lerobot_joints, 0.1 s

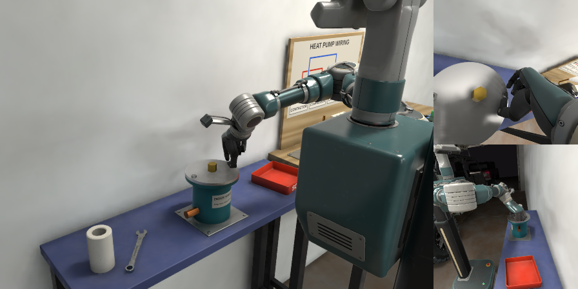R joints 100 45 -104 122 57 -93 110, 505 -138 929, -1 0 -100, 84 -54 -1, 15, tips 17 26 106, 17 68 108, 6 43 74, -10 40 66, -21 39 60. Torso joints 641. Camera -198 606 1407, 66 -65 -38, -69 -72 2
{"j1.pos": 99.7, "j2.pos": 45.1, "j3.pos": -104.1, "j4.pos": 121.9, "j5.pos": 57.5, "j6.pos": -93.3, "j7.pos": 110.2, "grip.pos": 15, "thumb_x.pos": 17.3, "thumb_y.pos": 26.0, "thumb_z.pos": 106.2, "index_x.pos": 17.0, "index_y.pos": 68.5, "index_z.pos": 107.7, "middle_x.pos": 6.2, "middle_y.pos": 43.3, "middle_z.pos": 74.3, "ring_x.pos": -10.0, "ring_y.pos": 40.4, "ring_z.pos": 66.2, "little_x.pos": -21.4, "little_y.pos": 39.2, "little_z.pos": 59.6, "t1.pos": 641.0}

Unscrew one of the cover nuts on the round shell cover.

{"j1.pos": 99.1, "j2.pos": 45.1, "j3.pos": -104.4, "j4.pos": 121.8, "j5.pos": 56.7, "j6.pos": -92.9, "j7.pos": 110.4, "grip.pos": 15, "thumb_x.pos": 16.6, "thumb_y.pos": 25.8, "thumb_z.pos": 106.3, "index_x.pos": 16.4, "index_y.pos": 68.4, "index_z.pos": 107.6, "middle_x.pos": 6.1, "middle_y.pos": 43.4, "middle_z.pos": 75.1, "ring_x.pos": -10.0, "ring_y.pos": 40.5, "ring_z.pos": 66.7, "little_x.pos": -20.9, "little_y.pos": 39.8, "little_z.pos": 59.7, "t1.pos": 641.0}
